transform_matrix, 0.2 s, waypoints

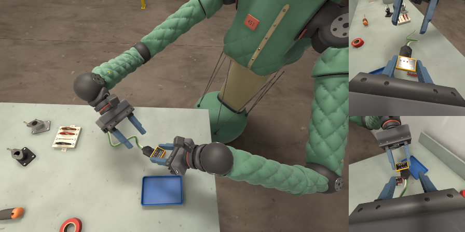R 845 3 161, -6 83 -55, 91 27 31, 60. L 817 82 113, 42 -71 -56, -91 -32 -28, 49. Camera 891 217 660, -35 -33 -88, -72 69 3
right matrix: -0.409 0.911 -0.058 0.845 0.482 0.269 0.834 0.003 0.775 0.313 -0.549 0.161; gripper: 0.060
left matrix: -0.016 -0.905 0.425 0.817 -0.625 -0.322 -0.711 0.082 0.780 -0.277 -0.561 0.113; gripper: 0.049

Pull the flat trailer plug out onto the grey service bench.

right matrix: -0.408 0.911 -0.058 0.845 0.482 0.269 0.834 0.003 0.775 0.312 -0.549 0.161
left matrix: -0.066 -0.913 0.404 0.827 -0.638 -0.272 -0.720 0.089 0.767 -0.305 -0.564 0.117; gripper: 0.039
